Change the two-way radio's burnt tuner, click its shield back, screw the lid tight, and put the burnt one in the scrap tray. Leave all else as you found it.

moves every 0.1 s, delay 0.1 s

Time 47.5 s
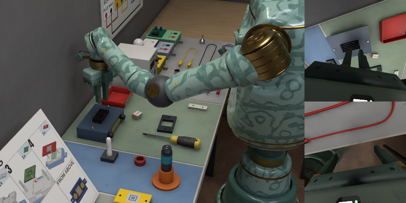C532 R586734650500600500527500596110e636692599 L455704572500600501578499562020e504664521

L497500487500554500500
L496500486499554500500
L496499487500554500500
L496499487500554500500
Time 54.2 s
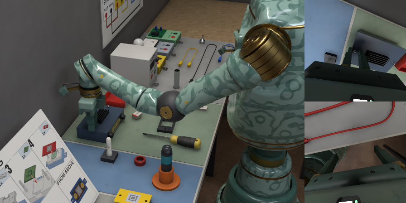C532 R586733650500600500527500596110e636692599 L449717552500600500530500595019e511675518

L500499500500560500500
L500500500500561499500
L500500500500561499500
L500500499500560500500
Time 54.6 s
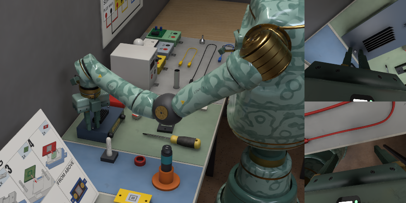C532 R586734650500600500527500596110e636692599 L449717552500600500593500538019e508674512

L500499500500560500500
L500499500500560499500
L500499500500560499500
L500500500500560500500
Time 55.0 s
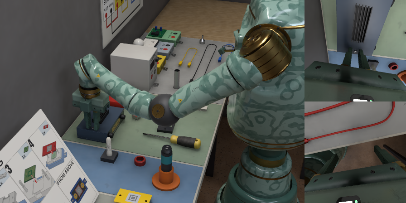C532 R586733650500600500527500596110e636692599 L449717552500600500588500453019e506672509

L500500500501560500500
L500500499500560500500
L500499500500561500500
L501499500500561500500
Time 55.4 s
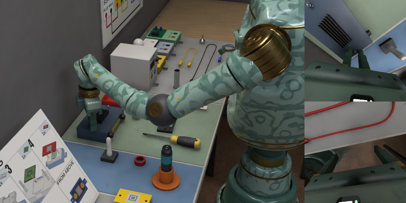C532 R586733650500600500527500596110e636692599 L448717552500600500522500402019e504671506

L500499500500560499500
L500500500500560499500
L500500500500560500500
L500500500500557500500
